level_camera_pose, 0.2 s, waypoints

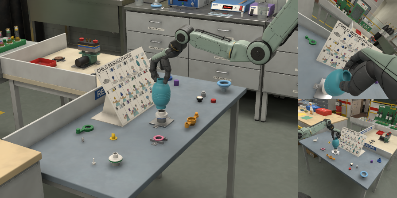R 42 770 2060, 0 100 0, -73 0 69, 33, tips 21 29 149, 30 81 150, 9 81 150, -13 51 68. Base. Camera 994, -1 39 92, 100 2 0
R510693765500600500427500569033t500500500i500500500m500500500r500500500 B500500500

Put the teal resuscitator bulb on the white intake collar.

R510695765500600500427500569018t502531490i498483495m500485495r500499501
